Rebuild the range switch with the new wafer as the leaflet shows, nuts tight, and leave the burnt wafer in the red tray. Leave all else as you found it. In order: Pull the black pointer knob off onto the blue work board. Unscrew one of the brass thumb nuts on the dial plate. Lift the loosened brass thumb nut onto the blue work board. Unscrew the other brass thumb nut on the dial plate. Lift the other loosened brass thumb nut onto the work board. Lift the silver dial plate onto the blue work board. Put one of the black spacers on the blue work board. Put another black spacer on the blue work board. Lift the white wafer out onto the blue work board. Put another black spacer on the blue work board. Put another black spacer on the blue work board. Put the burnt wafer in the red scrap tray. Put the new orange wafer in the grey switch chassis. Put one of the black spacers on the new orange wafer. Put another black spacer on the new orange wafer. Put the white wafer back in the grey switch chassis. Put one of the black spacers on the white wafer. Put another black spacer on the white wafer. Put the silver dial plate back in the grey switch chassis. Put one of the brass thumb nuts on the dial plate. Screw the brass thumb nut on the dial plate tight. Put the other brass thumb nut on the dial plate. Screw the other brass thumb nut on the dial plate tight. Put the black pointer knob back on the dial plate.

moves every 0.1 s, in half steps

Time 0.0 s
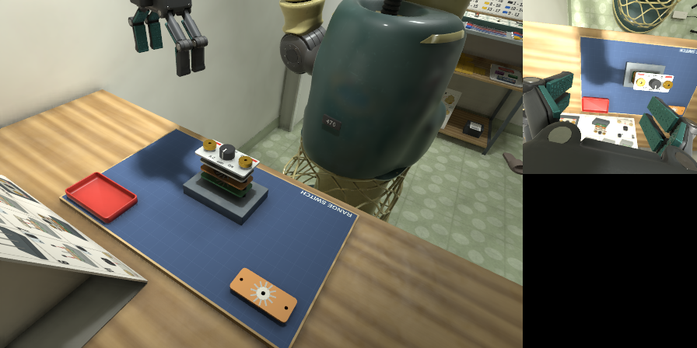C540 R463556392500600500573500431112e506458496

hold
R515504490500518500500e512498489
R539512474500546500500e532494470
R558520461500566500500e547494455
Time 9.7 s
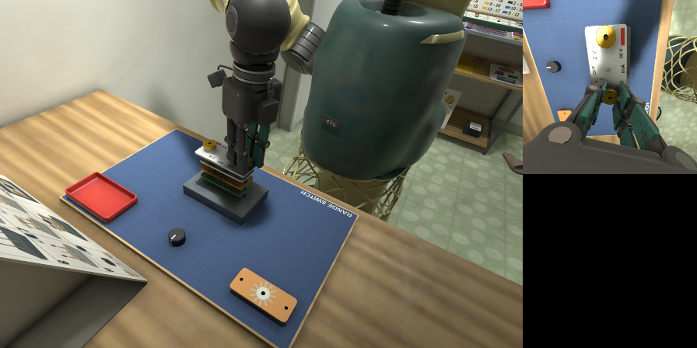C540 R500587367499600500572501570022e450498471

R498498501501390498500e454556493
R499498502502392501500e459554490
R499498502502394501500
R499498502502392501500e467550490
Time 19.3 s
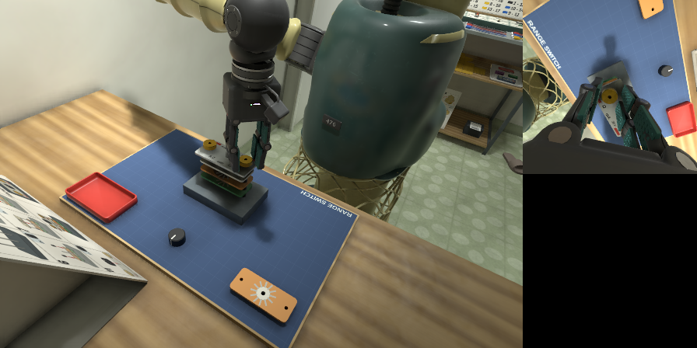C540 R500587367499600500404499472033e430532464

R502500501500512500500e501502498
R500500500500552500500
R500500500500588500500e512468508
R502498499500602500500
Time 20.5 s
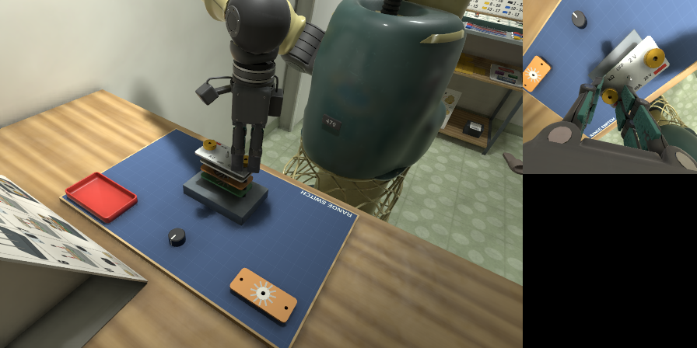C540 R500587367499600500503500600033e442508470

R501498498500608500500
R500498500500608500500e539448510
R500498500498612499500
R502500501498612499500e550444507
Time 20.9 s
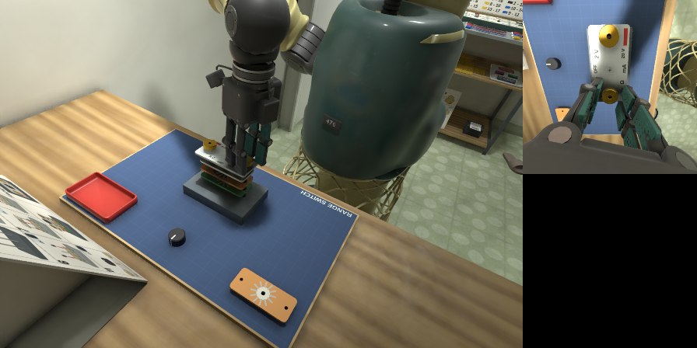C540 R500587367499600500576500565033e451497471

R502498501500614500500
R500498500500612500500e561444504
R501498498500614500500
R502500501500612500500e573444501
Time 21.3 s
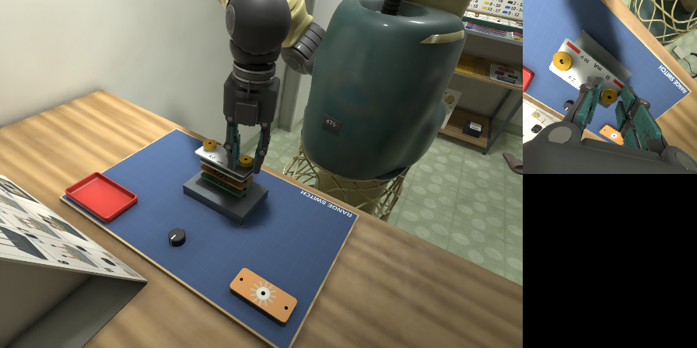C540 R500587367499600500599501484033e465484472

R502500501500612500500
R500500500498612499500e582448497
R501498498498612499500
R502500501500612500500e595454491
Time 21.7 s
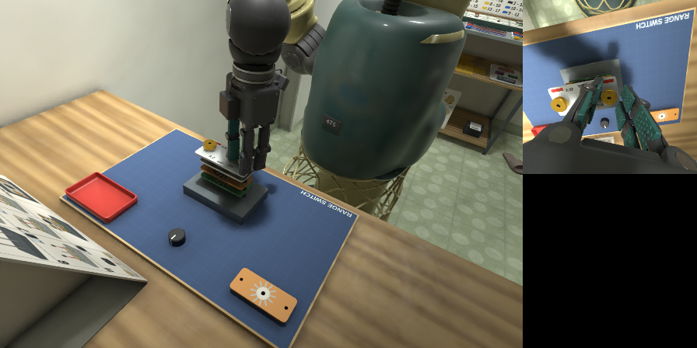C540 R500587367500600500542500409033e483472471

R502500501500612500500
R500500500500614500500e605462483
R500498500500612500500
R501500498500612500500e609476478
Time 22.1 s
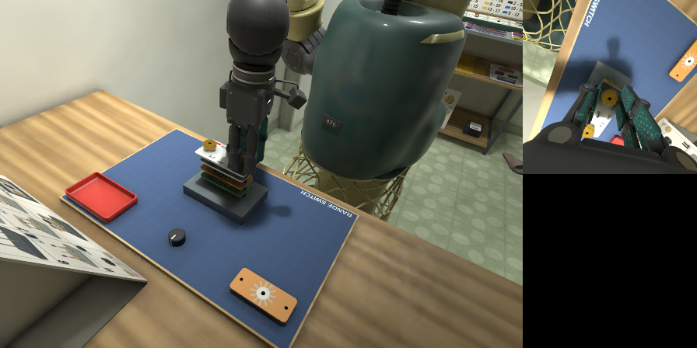C540 R500587367500600500468500405033e506464467

R500500500500612500500
R500500500500612500500e610488472
R500500500500614500500
R500500500500590500500
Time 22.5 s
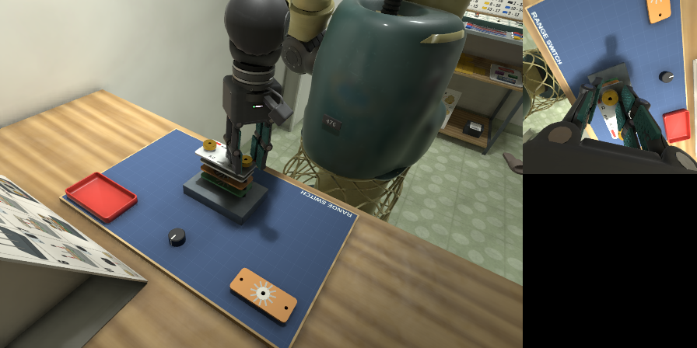C540 R500587367500600500404500473033e530461461

R500500500499546502500e545502488
R500500500500510500467
R498500501500500500500
R500500500
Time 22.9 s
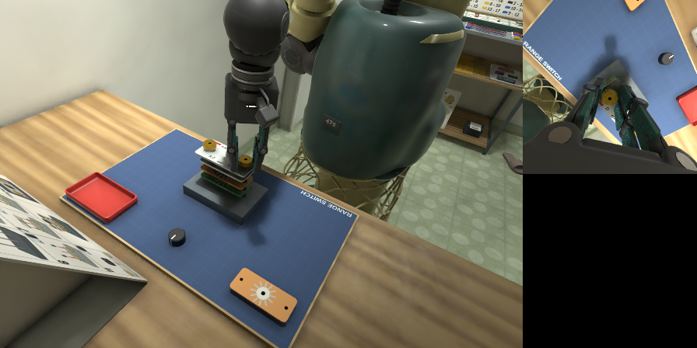C540 R500587367500600500400500494023e536461460

hold
R502500499500476500500
R502500499500432500500
R502500499500400500500e400500529
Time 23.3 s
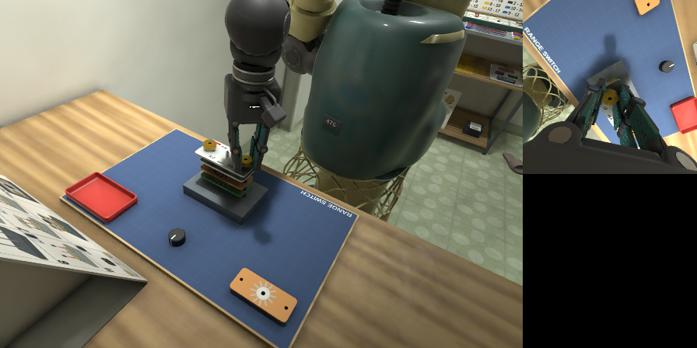C540 R500587367499600500404499471022e530461461

R502498499500388500500
R502498499501384498500e378516530
R502498499501384498500
R502498499501384498500e378530524
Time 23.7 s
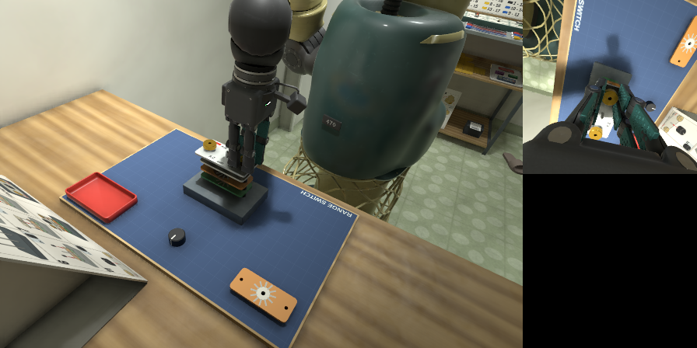C540 R500587367498600500460499408022e507464467

R502498499501386496500
R502498499501386496500e382544517
R502498499501384498500
R502496499501384498500e393554510
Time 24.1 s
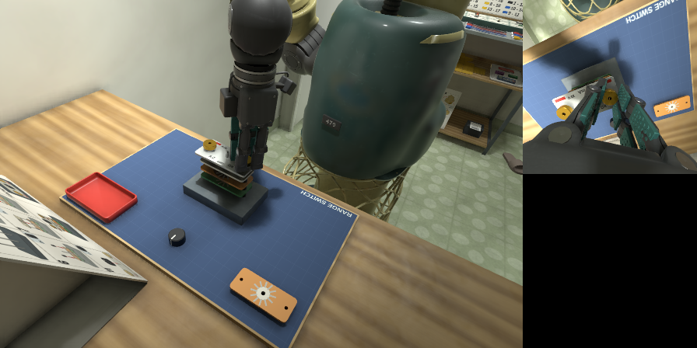C540 R500587367498600500543501410022e484472471

R502496499501384498500
R502496499501386498500e407560504
R503496497501384498500
R503496497501386498500e421564499
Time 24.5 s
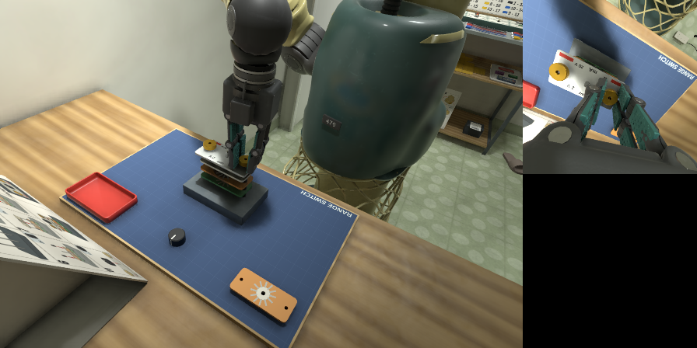C540 R500587367498600501597502475022e464484472

R503496497501386498500
R503496497499384498500e432564496
R502496499499386498500
R502496499499386498500e443564494
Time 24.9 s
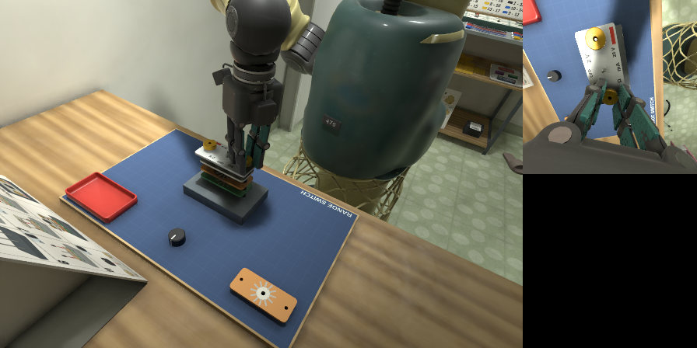C540 R500587367499600500582501557022e451497471

R503496497501388498500
R503496497501388498500e455558491
R503496497500390500500
R502496499500390500500e463556491
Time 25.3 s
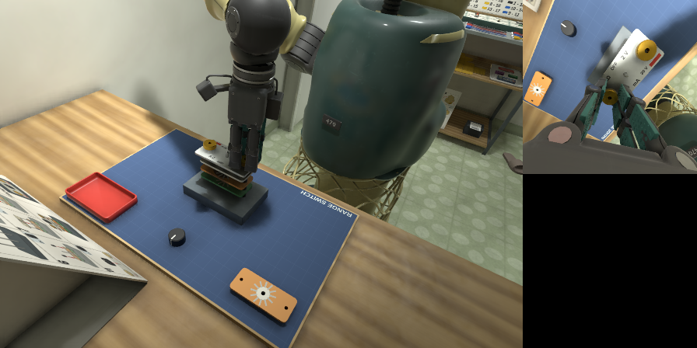C540 R500587367498600500512500599022e442508469

R502496499501390498500
R502496499501390498500e469552491
R502496499500390500500
R502496499500392500500e476550489
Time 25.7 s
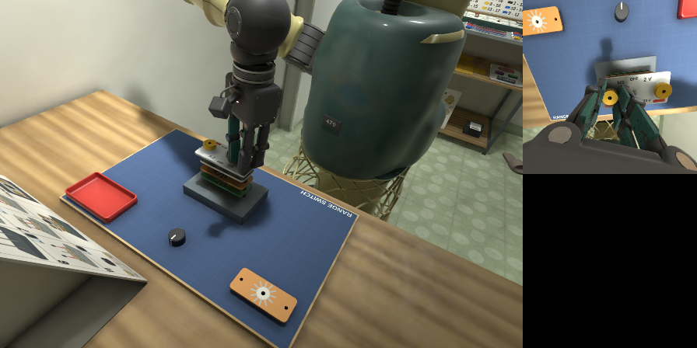C540 R500587367499600500443499582022e435519467

R502496499500394500500
R502496499501394498500e481544488
R502496499501396498500
R502496499500396500500e485542487
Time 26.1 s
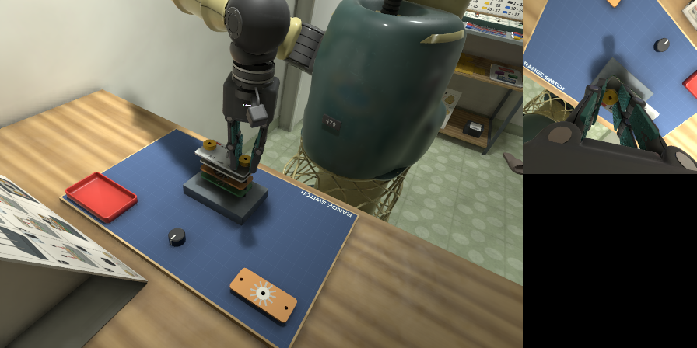C540 R500587367499600500400499506022e431529465

R502496499500424500500
R502496499500466500500
hold
hold
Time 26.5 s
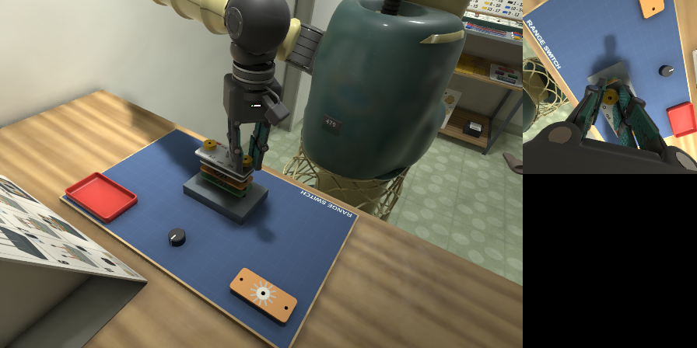C540 R500587367499600500404499472022e429533464

R502496499500500500514
R502496499500500500511
hold
hold
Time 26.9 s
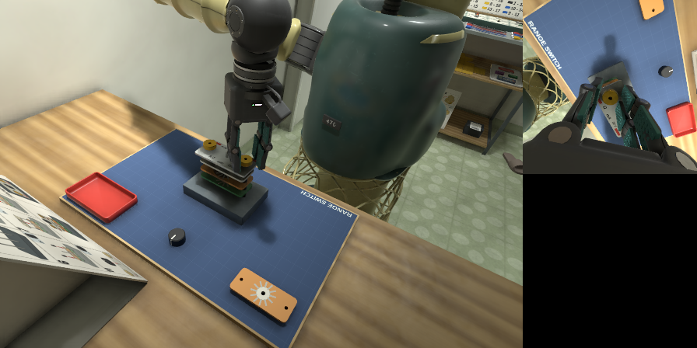C540 R501587366499600500404499472033e430533463

R500500500500510500500
R500500500500548500500e505486506
R500500500500586500500
R500498500500600500500e513462512
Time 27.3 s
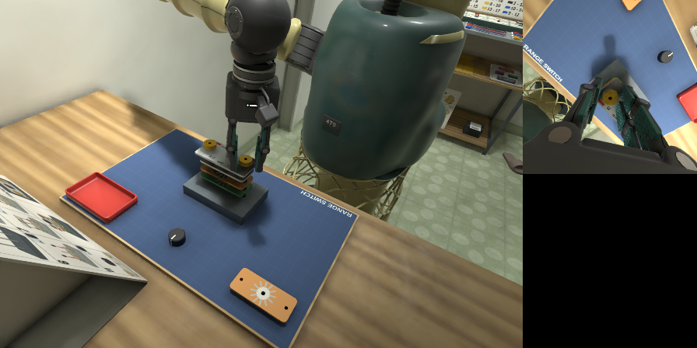C540 R500587366499600500400499506033e431529465

R502496501498602499500
R500500500498604499500e515460513
R500500500500606500500
R500500500501606498500e522458511
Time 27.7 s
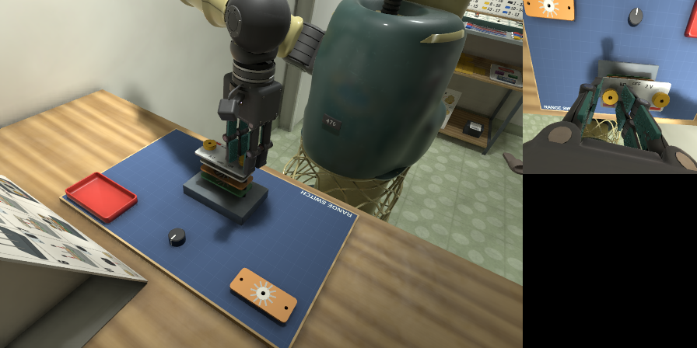C540 R500587366499600500428499569033e435520467

R502498499498608499500e524458511
R502498501500608500500
R500498500500608500500e530450511
R500498500500608500500
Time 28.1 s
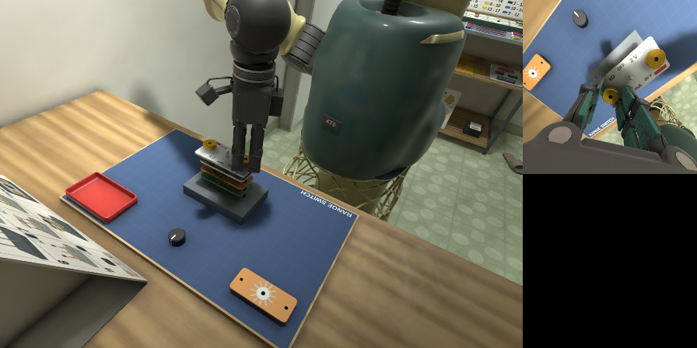C540 R500587366499600500512500599033e441509469

R500500500500608500500e534450510
R502498501498608499500
R502500501498610499500e543448509
R500498500500612500500
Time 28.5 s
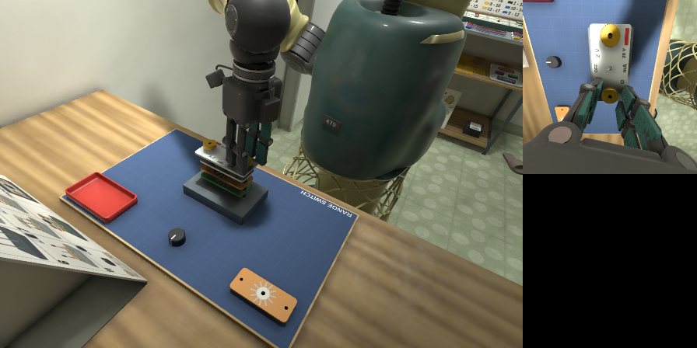C540 R500587367499600500581501558033e450498471

R501500498500614500500e553444503
R502498499500614500500
R502500501500614500500e563442504
R500498500500612500500
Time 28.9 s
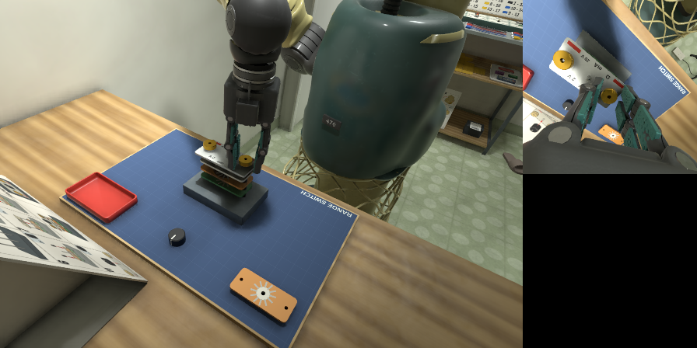C540 R500587366499600500597501475033e463485472

R500500500500612500500e575444501
R500500500500612500500
R500500500500612500500e588448497
R500498500500612500500
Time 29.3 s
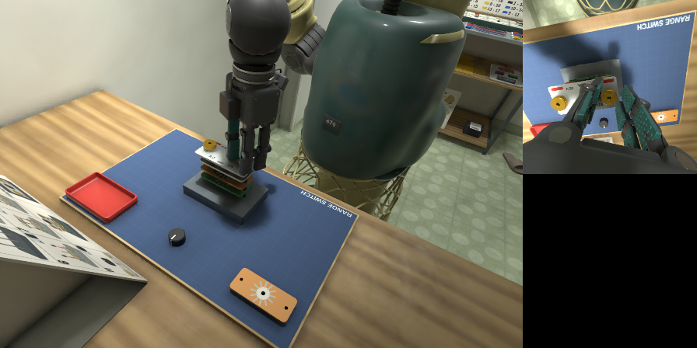C540 R500587366499600501543501410033e481473471

R502498501500612500500e597456491
R502500501500612500500
R500500500500614500500e607466484
R500500500499612502500
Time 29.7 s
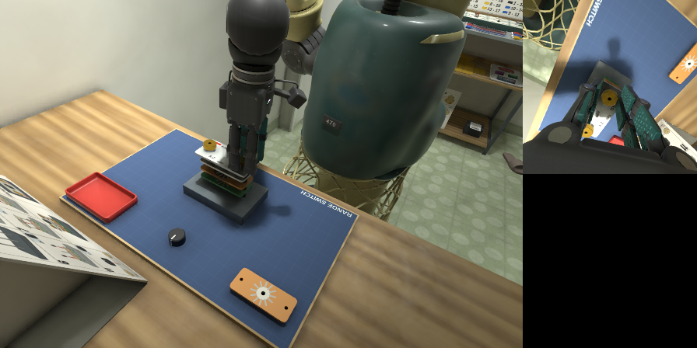C540 R500587367500600501460501408033e503464468

R500500500499612502500e611478477
R502500501500614500500
R500500500500614500500e610492472
R500500500500594500500
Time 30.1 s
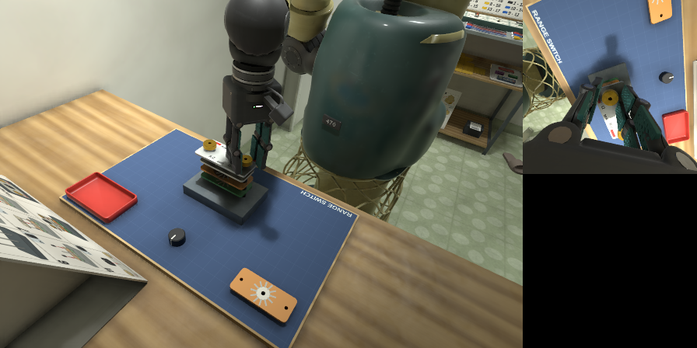C540 R500587367500600500404500472033e528461462

R500500500500550500500
R498500499499514502467
hold
R500500500500498500500
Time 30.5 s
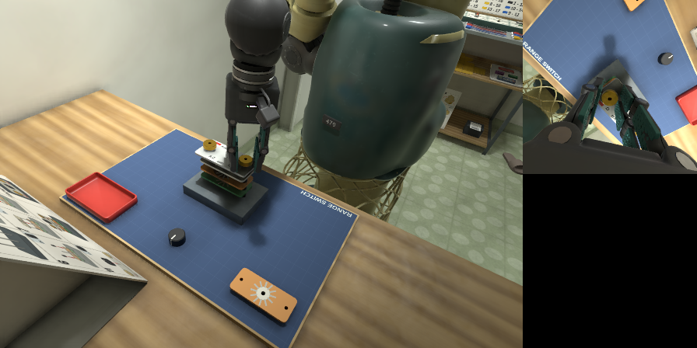C540 R500587366499600500400499494030e535461460

R502500501
R502500499500482500500
R502500499500438500500e434498520
R502500499500400500500
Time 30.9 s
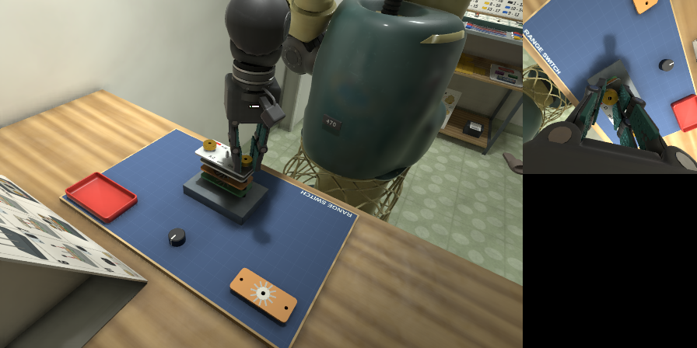C540 R500587367499600500404499473022e529461462

R502498499500386500500e386508531
R502498499501384498500
R502498499501384498500e377524526
R502498499501386498500
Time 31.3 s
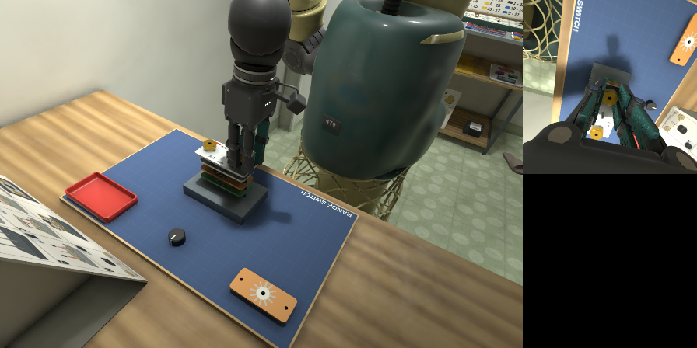C540 R500587367498600500458500409022e505464468

R502498499501386496500e382538519
R502498499501384496500
R502496499501384498500e388550512
R502496499501384498500
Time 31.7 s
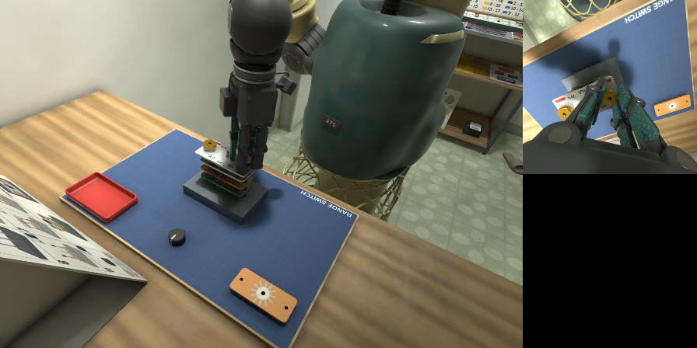C540 R500587367498600500532501405022e482472471

R502496499501386498500e402558506
R502496499501386498500
R502496499501386498500e416562500
R502496499501386498500
